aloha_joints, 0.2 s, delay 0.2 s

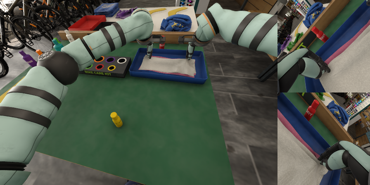R joints 116 41 -87 62 -123 76 -149, 749 -92 31, -9 0 -100, 100 -1 -9, 0, tips 10 44 101, 19 45 105, 3 52 104. L joints 106 40 -67 62 90 -87 73, 749 98 29, -9 0 -100, -100 0 9, 0, tips 11 -46 99, 17 -35 101, 3 -52 106. Torso joints 82. Base. Camera 273 21 359, 58 20 -79, 21 -97 -9
[1.853, 0.697, -1.165, 1.090, 1.566, -1.513, 1.270, 0.00, 0.011, -0.046, 0.099, 0.017, -0.035, 0.101, 0.003, -0.052, 0.106, 2.029, 0.714, -1.516, 1.074, -2.140, 1.318, -2.608, 0.00, 0.010, 0.044, 0.101, 0.019, 0.045, 0.105, 0.003, 0.052, 0.104, 0.082, 0.000, 0.000, 0.000]

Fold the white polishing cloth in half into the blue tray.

[1.853, 0.672, -1.163, 1.038, 1.556, -1.494, 1.236, 0.00, 0.017, -0.066, 0.086, 0.016, -0.022, 0.093, 0.004, -0.039, 0.099, 2.023, 0.689, -1.513, 1.017, -2.127, 1.307, -2.639, 0.00, 0.017, 0.069, 0.085, 0.015, 0.022, 0.092, 0.004, 0.044, 0.100, 0.081, 0.000, 0.000, 0.000]
